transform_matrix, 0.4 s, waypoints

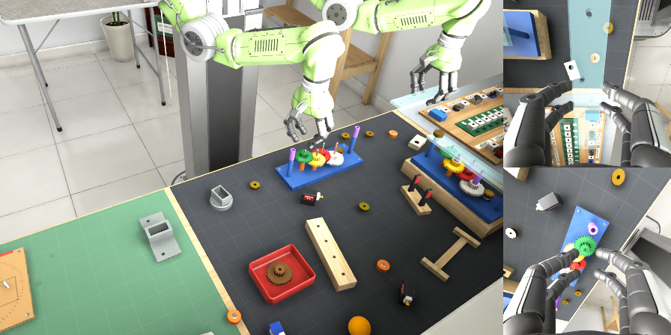R 409 -4 119, -3 8 -100, -90 -44 -1, 24, tips 18 -19 146, 18 21 146, -18 18 146, -18 -19 146. L 427 397 148, 0 -1 -100, -100 1 0, 38, tips 19 26 146, 18 -27 146, -18 -27 146, -18 27 145. Base. Camera 953 -506 688, -61 39 -69, 49 87 6
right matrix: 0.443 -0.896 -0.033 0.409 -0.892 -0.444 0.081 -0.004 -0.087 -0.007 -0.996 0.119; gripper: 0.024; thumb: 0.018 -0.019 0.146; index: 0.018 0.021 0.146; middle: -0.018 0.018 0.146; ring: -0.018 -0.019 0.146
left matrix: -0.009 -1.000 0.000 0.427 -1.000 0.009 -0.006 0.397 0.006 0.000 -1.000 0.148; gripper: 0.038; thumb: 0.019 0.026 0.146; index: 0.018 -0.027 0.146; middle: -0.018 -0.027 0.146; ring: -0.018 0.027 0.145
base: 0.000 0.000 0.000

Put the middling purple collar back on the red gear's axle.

right matrix: 0.267 -0.964 -0.011 0.417 -0.963 -0.267 0.037 -0.035 -0.039 0.001 -0.999 0.136; gripper: 0.022; thumb: 0.018 -0.019 0.147; index: 0.018 0.019 0.146; middle: -0.018 0.019 0.147; ring: -0.018 -0.018 0.146
left matrix: -0.009 -1.000 0.000 0.427 -1.000 0.009 -0.004 0.396 0.004 0.000 -1.000 0.149; gripper: 0.023; thumb: 0.019 0.004 0.137; index: 0.018 0.007 0.131; middle: -0.018 0.007 0.132; ring: -0.018 -0.008 0.129
